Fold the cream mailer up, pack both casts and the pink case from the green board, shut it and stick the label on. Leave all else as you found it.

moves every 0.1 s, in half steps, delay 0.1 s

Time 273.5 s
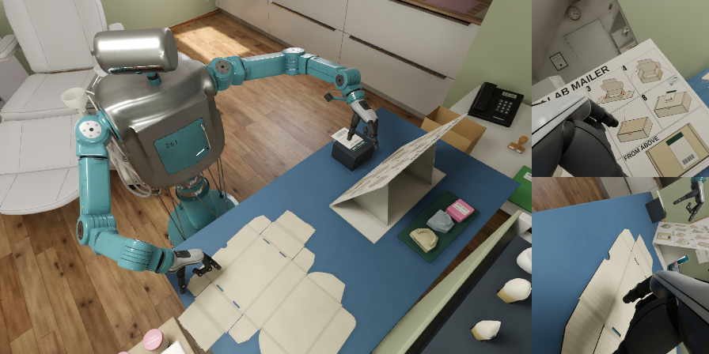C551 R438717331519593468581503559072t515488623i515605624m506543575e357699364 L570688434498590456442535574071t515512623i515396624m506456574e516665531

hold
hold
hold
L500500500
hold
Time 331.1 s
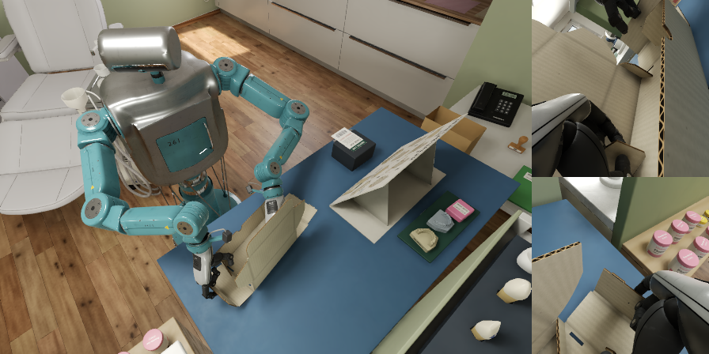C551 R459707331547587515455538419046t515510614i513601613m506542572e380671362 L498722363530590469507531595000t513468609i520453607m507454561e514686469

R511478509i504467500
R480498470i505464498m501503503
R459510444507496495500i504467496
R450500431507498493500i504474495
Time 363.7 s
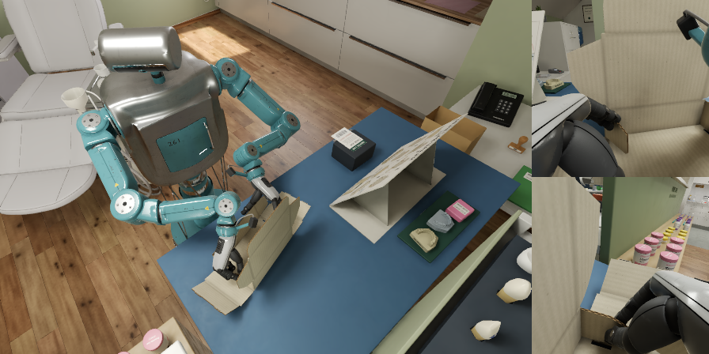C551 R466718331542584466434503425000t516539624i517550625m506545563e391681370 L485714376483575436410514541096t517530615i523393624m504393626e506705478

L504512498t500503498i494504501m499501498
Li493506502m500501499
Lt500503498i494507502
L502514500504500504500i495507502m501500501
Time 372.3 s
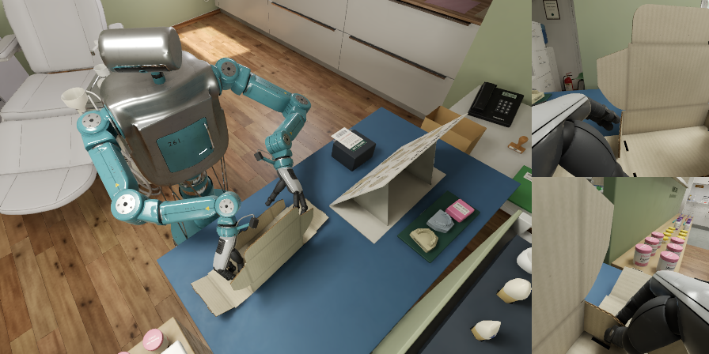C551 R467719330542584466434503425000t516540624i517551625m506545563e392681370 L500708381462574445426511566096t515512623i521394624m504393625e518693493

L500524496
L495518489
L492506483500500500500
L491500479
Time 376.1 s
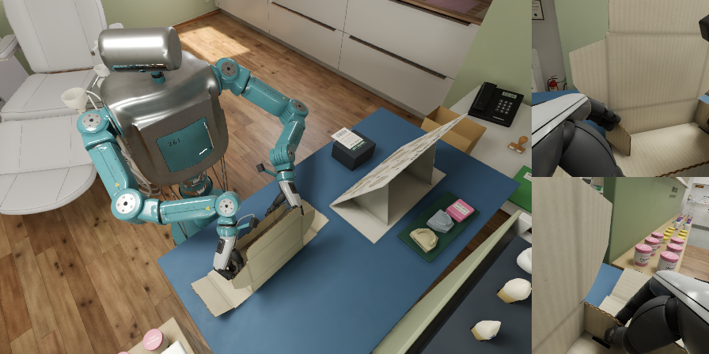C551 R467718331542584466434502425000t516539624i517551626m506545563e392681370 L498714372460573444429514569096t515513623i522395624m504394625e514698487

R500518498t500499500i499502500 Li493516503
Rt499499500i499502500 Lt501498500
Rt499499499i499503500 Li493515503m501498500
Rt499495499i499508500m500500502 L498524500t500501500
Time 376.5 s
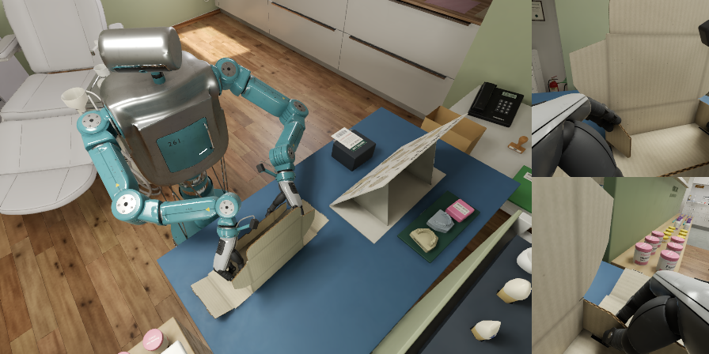C551 R467720330541585467434503425000t517536625i516553626m506545562e392682370 L498714372461572443429515568096t515511623i522397625m503395625e514698487

Rt499488499i499514500m500497505
Rt499483500i499517500m500500508 L498524500i493513502m502497499
Rt499482500i499518500m500498510
Rt500487501i500514500m499501513 Lm502496499
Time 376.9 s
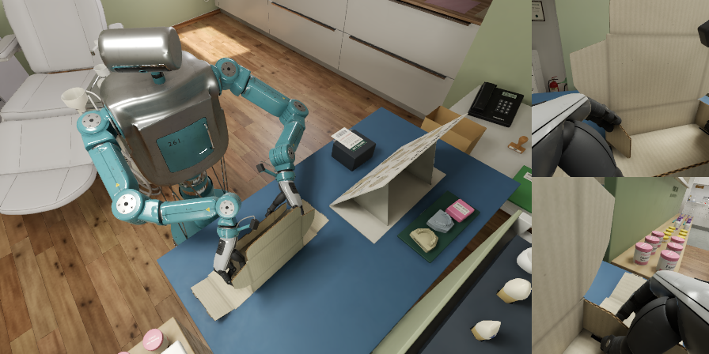C551 R467720331541585467434502425017t516524624i515568626m507543566e392681370 L498714372461572443429515568096t515512623i522397625m503395625e514698487

Rt500493500m499502512 Lm502496500
Rm499503510 Li493514502
Ri500501500 Lm502496500
Rm500503506 Lm502495500
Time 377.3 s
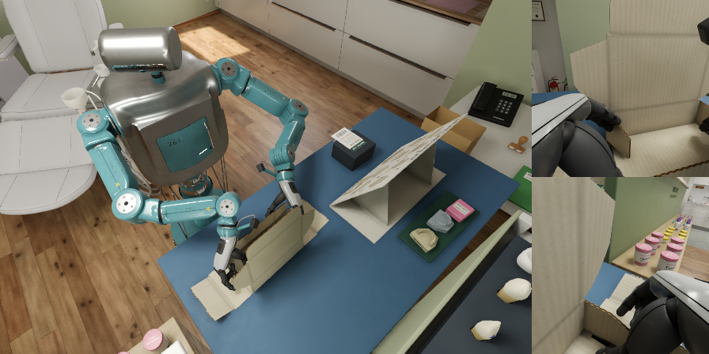C551 R467719331541585467434502425032t515514624i515579626m506543576e392681370 L498714372461572443429515568096t515512623i521397625m504395625e514698487

Li493514503
L498522498
Rm500502504 Li493513502m503494499
Rm500502503 Lm503494499
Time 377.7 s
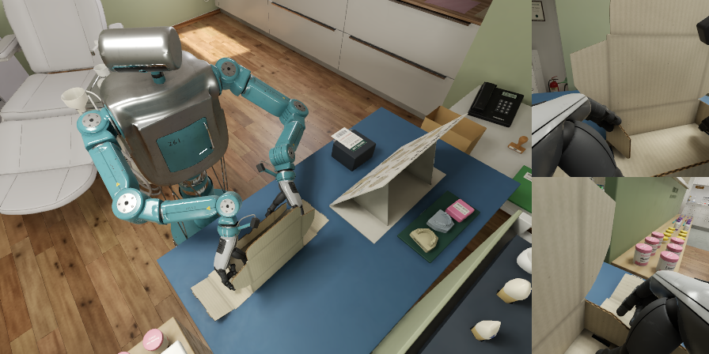C551 R467719331541585467434502425032t515514624i515579626m506543577e392681370 L498714372461572443429515568096t515512623i521397625m504395626e514698487

R498516498 Li492513502
Rm500501502
Lm503493499
R498510500m500501502
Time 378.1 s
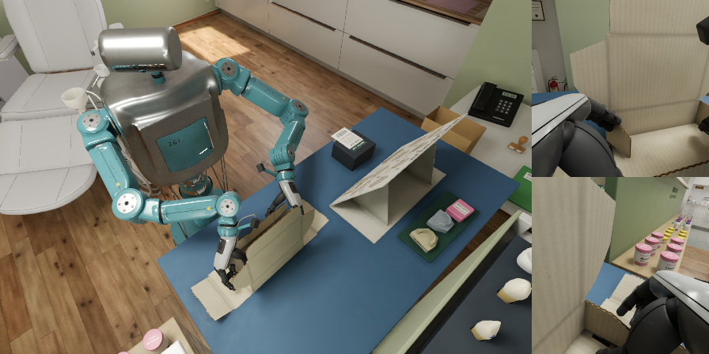C551 R467719331541585467434502425033t515514624i515579626m506544576e392681370 L498714372461573444429515568096t515512623i521397625m504395626e514698487

R494488503m500501501
R490462503 Lm503493499
R482436498m500500499
R468432488504500500500m500499498 Lm504493499
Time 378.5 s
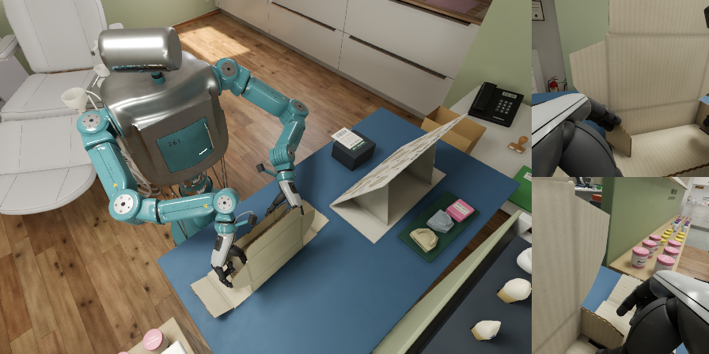C551 R464712331541585467434503425033t515514624i515579626m506545577e390679368 L498714372461573444429515569096t515512623i521397625m504394626e514698486

R450452468514498500500m500499498e452472469
R436474449522496499500m500499498e435478465
R426492436528494501500e428486468 Lm504492498
R422502433532494500500e430492474
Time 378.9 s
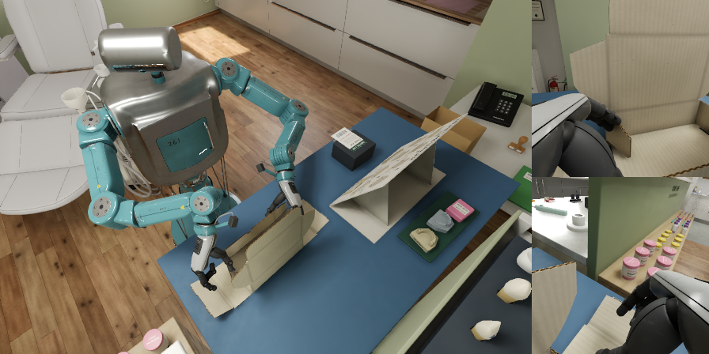C551 R452705323542589480436513424032t515514624i515579626m506543575e378674361 L498714372461573444429514568096t515512623i522396625m504394625e514698487

R419506429534494500500e435490480 L500524500
R426506436532494500500
R455504461520496500500 L500522500t500500499i491514502
R486502486
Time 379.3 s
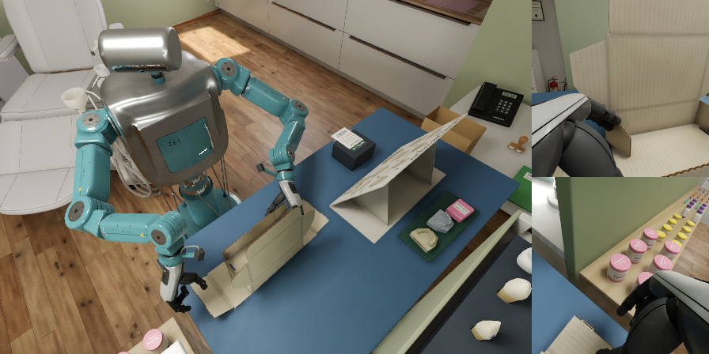C551 R437705312542591501439529426032t515514624i515579626m506543574e367672358 L498714372461573444429515569096t515512623i521396625m504394625e514698487

Lt500499499
Lt500498500m505492499
Lt500500501
Lt500500501
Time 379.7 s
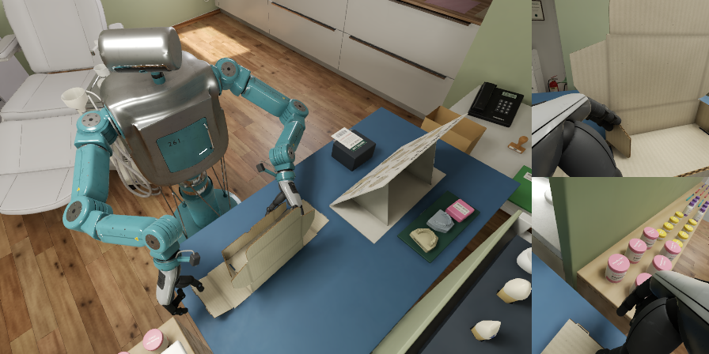C551 R437705312542591501439529426032t515514624i515579626m506543574e367672358 L498714372461573444429514569096t516512622i521396625m504394625e514698487

R504504498 Lt500499501
R504506496500500502500 Lt500497501
Lt500497501
Lt500497501
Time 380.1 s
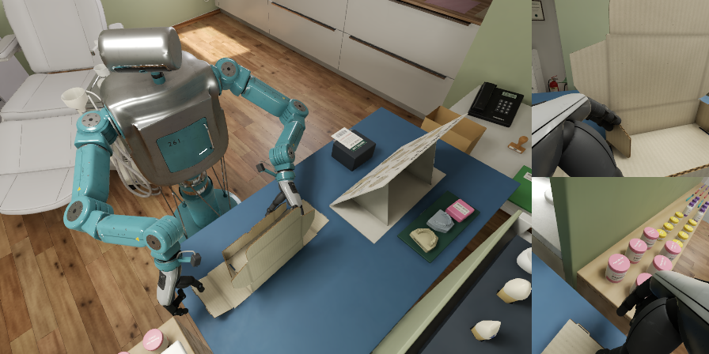C551 R437706312541591501439529426032t515514624i515579626m506543574e368672358 L498714372461573444429514569096t516511623i522396625m504394625e514698487

Lt500497501
Lm505492498
Lt500497500
hold
Li490514502
hold
Lm506492499
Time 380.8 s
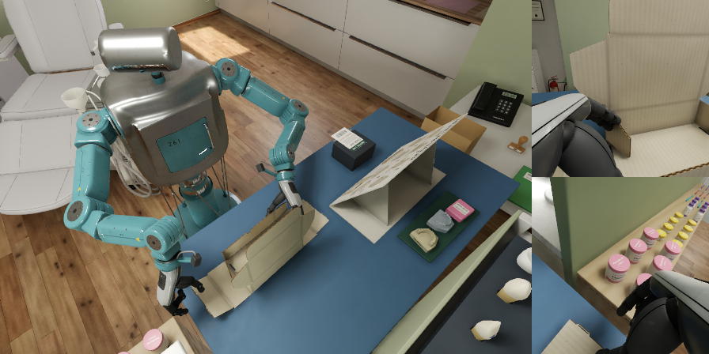C551 R437706312541591501439529426032t515514624i515579626m506543574e368672358 L498714372461573444429515568096t516508623i522396625m504394625e514698487

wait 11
Lm507492499
hold
hold
Li489514502m507491498
hold
Lt501498501
hold
hold
hold
Li489515502
R500506496
R488522487498500500500 Lt500499500m508492499
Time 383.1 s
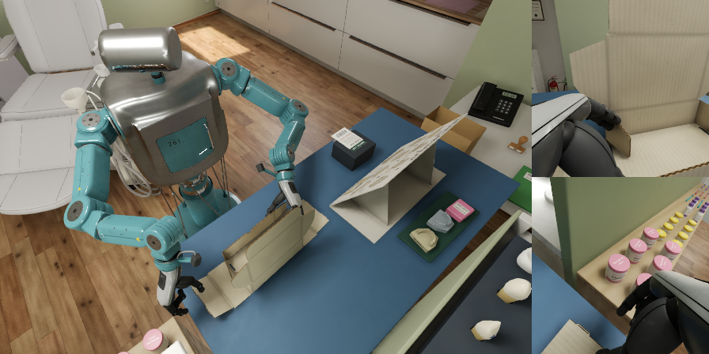C551 R437706312541591501439529426032t515514624i515579626m506543574e368672358 L498714372461573444429514569096t516508624i521396625m504393625e514698487

R477540479
R475552477498502502500
R484552482496502502500 Lt500499500
R493552489
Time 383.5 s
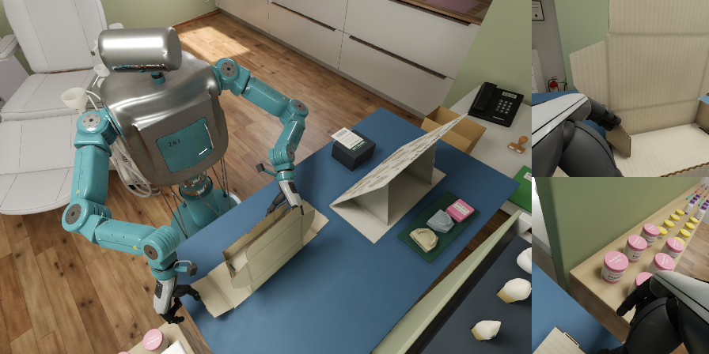C551 R433715308540591499438526426032t515514624i515579626m506543574e364677358 L498714372461573444429514569096t516508623i522396625m504394625e514698487

R502548498
R511530507504498496500 Lt500499500
R518508514511496489500 Lt500498500
R518496516516492484500 Lm508492498
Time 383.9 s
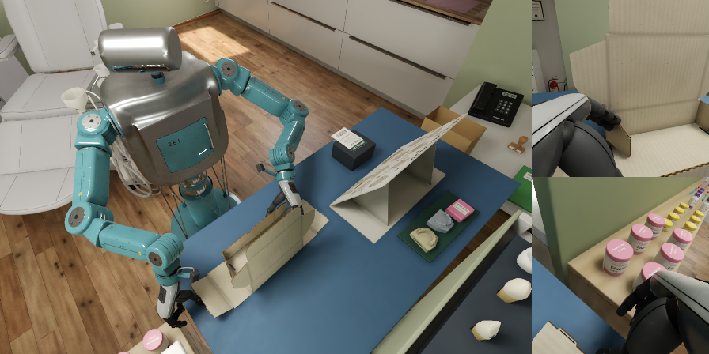C551 R434721309544590502440531426030t516516624i515579626m506543574e364680359 L498714372461573444429514569096t516508623i521396625m504394625e514698487

R518492514520490482500e488496497 Li488515501
R518486514520490480500e488492497
R518482514518492482500t499498501e494496499 Li488515502
R518482516514494486500t499497501 Lt500498501i488516503
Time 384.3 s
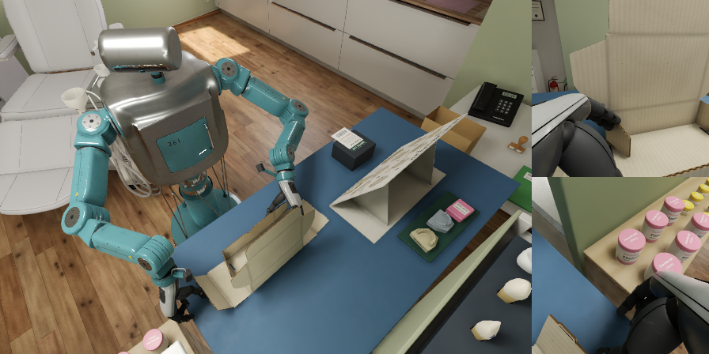C551 R438717313555582517450548428031t516515624i515579626m506543574e362679359 L498714372461573444429514569096t516509623i521396624m504393625e514698487

R520482516513494488500
R522482518511496491500t499498500 Li488516502
R522484516507496493500
R515490510 Li488515502
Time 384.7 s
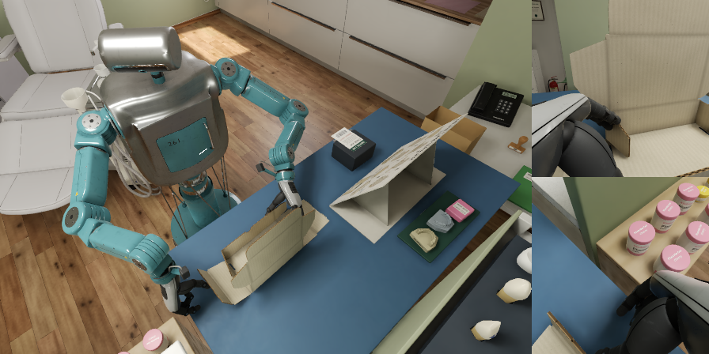C551 R442713317560576525456557430032t515514625i515579626m506543574e363679359 L498714373461573444429515568096t515511623i521395624m504392625e514698487

Li488516502m509495499
Rt499499499 Lm509495500
hold
Lm509496500
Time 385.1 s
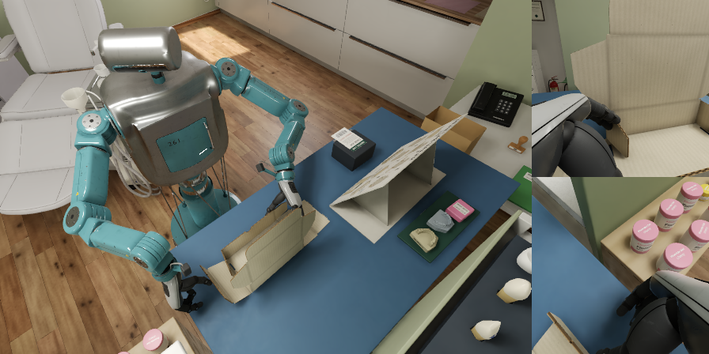C551 R443712318560576525457557430032t515515624i515579626m506543574e363679359 L498714373461573444429515568096t515511623i521395624m504392625e514698487

Rt500498500
R506500501504500498500 Lm509496500
R520494514511496489500
R534486528516492484500 Lm509497500
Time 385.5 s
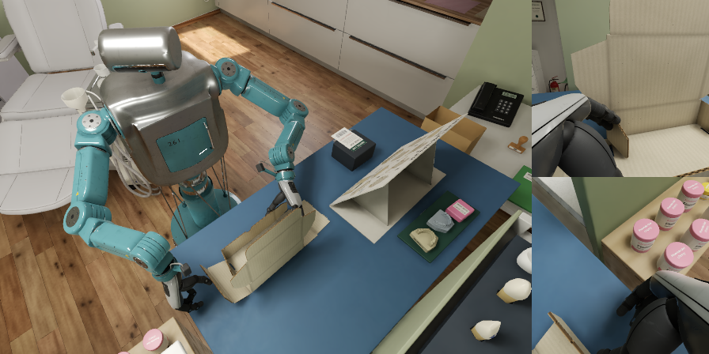C551 R444711319562573528460561432032t514514624i515579626m506543574e363679359 L498714372461573443428515568096t516509623i521396624m504393625e514698487

R540482535513494488500
R543480537507496493500t500498500 Lt500498500
R545484537
R545490537
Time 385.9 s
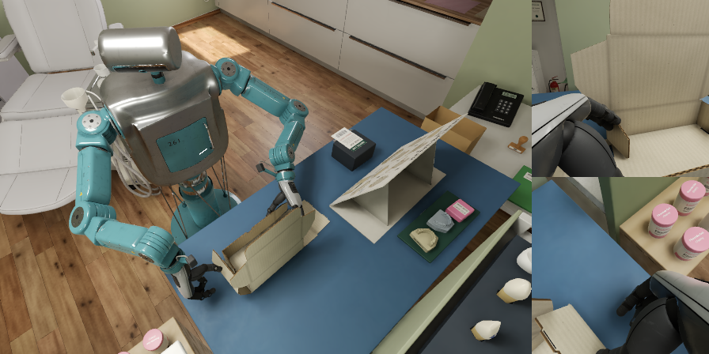C551 R453707327566567535466568435032t515514624i515579626m506543574e368679360 L498714372461573444429515568096t515508623i521396625m504393625e514698487

R547498539
R545510537e527502507
R540528533e521508508
R531534526t500499501 Lm509497500
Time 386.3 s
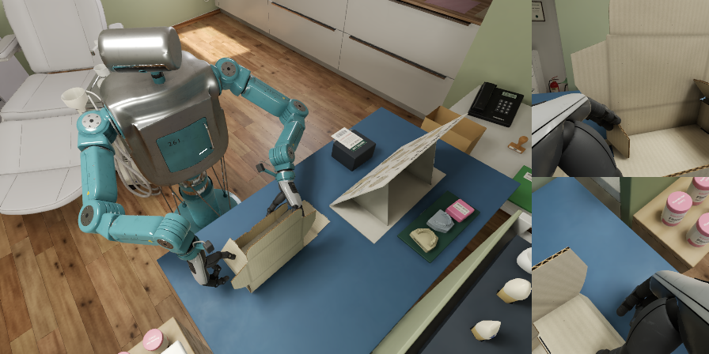C551 R461708335566567535466567434033t515514624i515579626m506543574e373680361 L498714372461573443429515568096t515508623i521396624m504393625e514698487

R520526516 Lm509497499
Lt501498501
Rt500501500
Rt500502500i500498500
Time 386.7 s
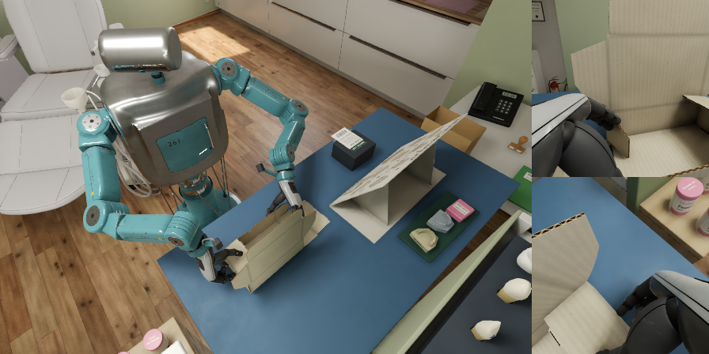C551 R464711337566567535466568435034t515512625i515579626m506543574e375681362 L498714372461573444429515568096t516508623i521396624m504393625e514698487

Rt500506499i500494499m500500498
Rt500507499i500493499m500500497
Rm500500497 Lt498509498i499501500m500500501
Rt500505500i500496500m500500497 Lt498505499i500499500m500500501
Rt500503500i501498500m500500497 Lt498502500i499500500m500501500
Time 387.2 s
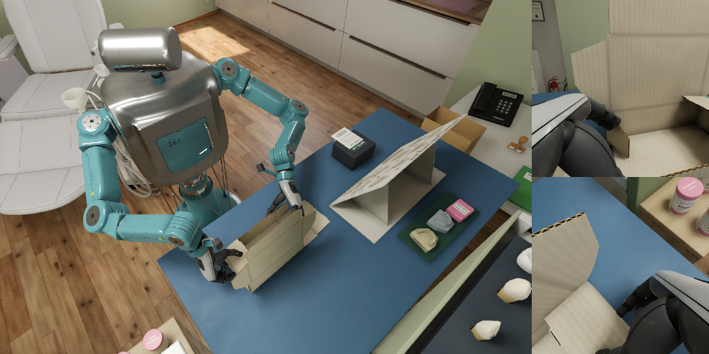C551 R464711337566567535466568435031t516514624i515577625m506543571e375681362 L498714372461573444429515569096t515512623i522395624m504393625e514698487

Rt499502500i500499500 Lt498504498i498502501
Rt499501500 Lt498506497m500500499
R502502498m500500501
Ri500499500m500500502
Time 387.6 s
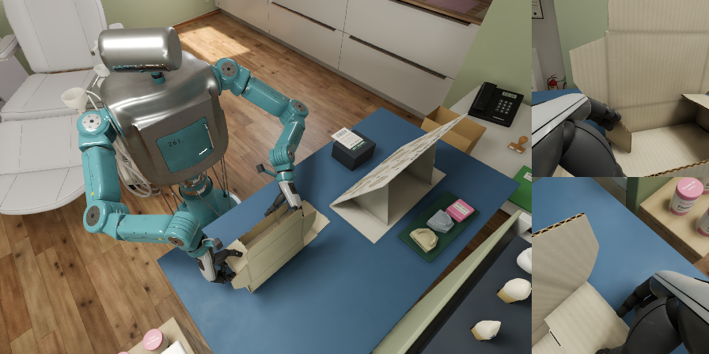C551 R464711337566567535466568435032t515514624i515577625m506543569e375681362 L498715372460573444429513569096t513519620i525392623m504394625e514698486

Rt500501500i501500500 L502516500
Rm500500502
Lt499500499
hold
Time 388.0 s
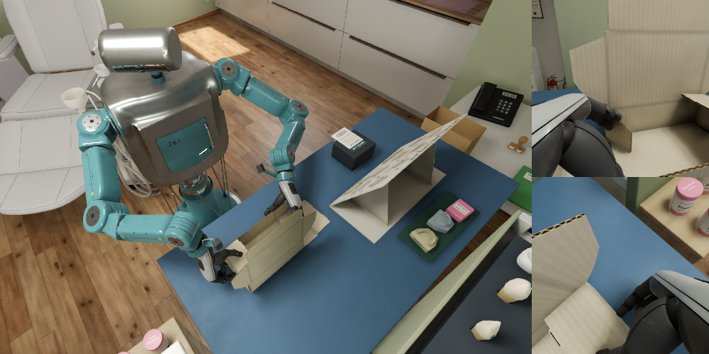C551 R464711337566567535466568435032t515513624i516578625m506543571e375681362 L498715372460573444429513569096t512520619i526392623m504393625e514698486

Ri499500500m500500501
hold
Rt500501500m500500501
hold
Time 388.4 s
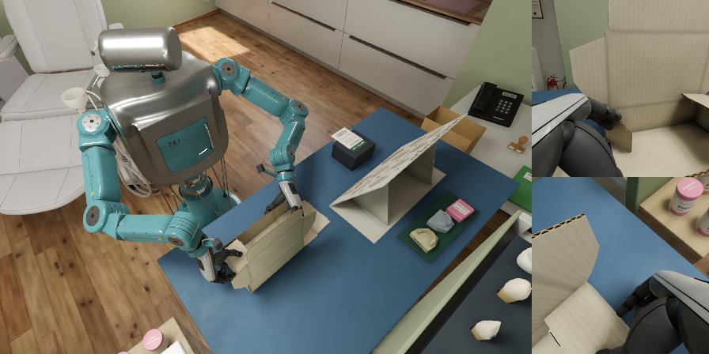C551 R464711337566567535466568434032t515513625i515578625m506543573e375681362 L498715372460573444429513569096t511520618i526392623m504393625e514698487

hold
L504514498
hold
L504514498
Lt500500501
hold
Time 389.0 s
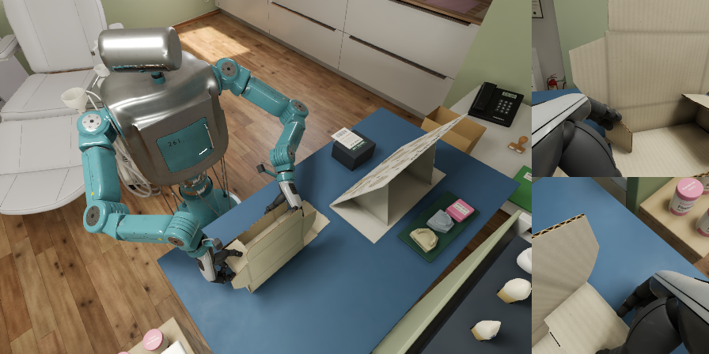C551 R463711337566567535466568434032t515513625i515578625m506543573e375681362 L498714372460573444429513569096t511521618i526393624m504393625e514698486

hold
hold
L504514500t500501499
R502504500500502502500t500505500i501496500 L504512498t500502499
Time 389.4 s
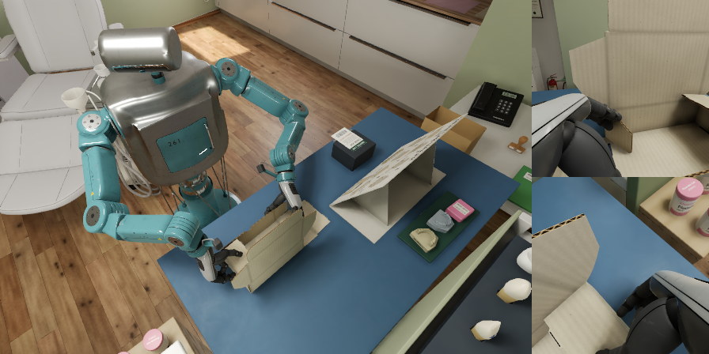C551 R463711337566567535466568435032t515513625i515578625m506543573e375681362 L498714372460573444429513569096t511521619i525393624m504393625e514698486

R504506502491506509500t500507499i501493499m500500499 L506512497t500503499
R508508503484510518500t500508499m500500498 L506512497i497502500
R510508503479512523500t500508499i500495499m500500497
R510510503479514523500t501507500i500495500 L504512498t499501499
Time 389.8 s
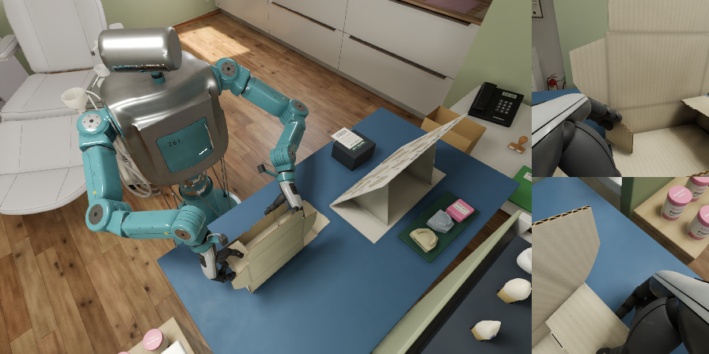C551 R464712337560576524456557431027t515516624i516573625m506543571e379680363 L498714372460573445429513569096t511523618i526395624m504393625e514697486

R508508501479512523500t501507500 Lt499502498
R508508501479512525500t502507500i500496500 Li496498499
R510510499477512525500t502507499i500496499 Lt500502499i497499500
R510510501477510525500t501507499i500496499
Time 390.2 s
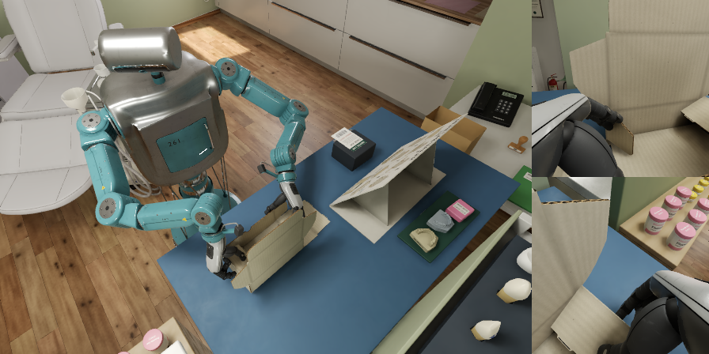C551 R465714337548588506441537428020t515521624i515569625m506543570e387677366 L499714372460573445429513569096t510526616i525395625m504393625e514697486

R508508499482508518500i500496499m500500499
R506506499491504509500i500497500
Rt501504500i500497500m500500499
Rm500500498
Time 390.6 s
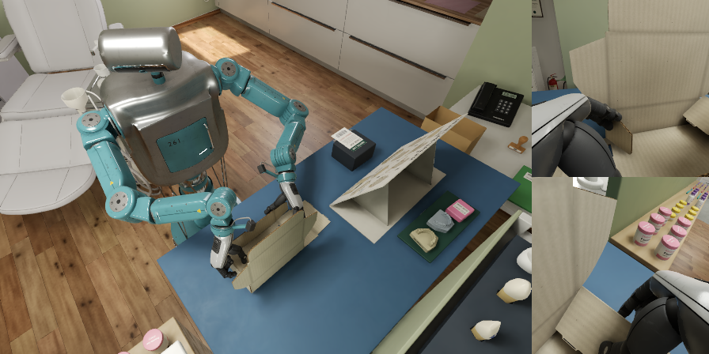C551 R465714337540591497436526427017t515524624i515567624m507544568e392675368 L499714371460573445429513569096t511526616i526392624m504393625e514697486

R502502498t502505500i501496500 L502502498500500500500
Rm500501498
Rt501505499i500495499m500501498
Rt501505499 Li498502500
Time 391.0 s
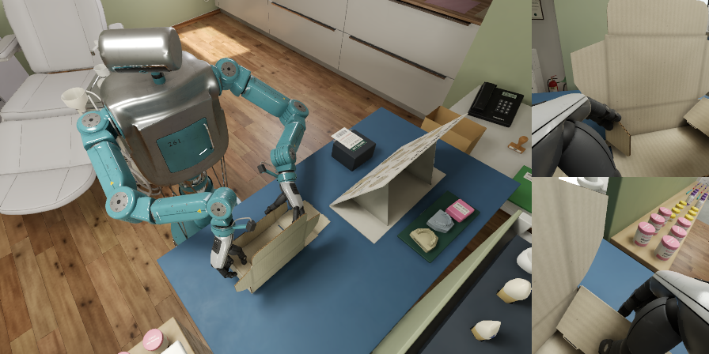C551 R465714337540592497436526427015t516525624i516567625m507544566e392675368 L499714371460573444429514569096t511526616i524392624m504393625e514698486

Ri500494499 L500506500i498501500
Rt501502500i501497500
R502504502495502507500t500501500i500498500m500500501
R506506503488506514500t501500500i500499500m500499503 L498508500i498501500
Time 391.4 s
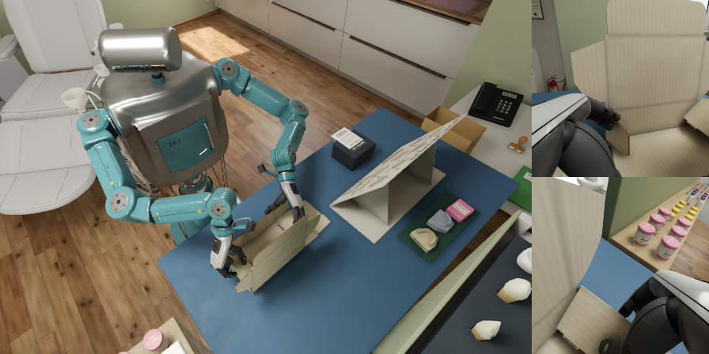C551 R465714337539592495435524427015t516525624i515566625m507545565e392675368 L499714371460573444429514569096t511526616i524391623m504393625e514698486

R508508503482510520500m500499504 Lt501500500
R508510503480510520500m500499504 L498508500i497501500
R506512503488506514500t499500500i501500500m500500504
R506512501495502507500 Li498501500
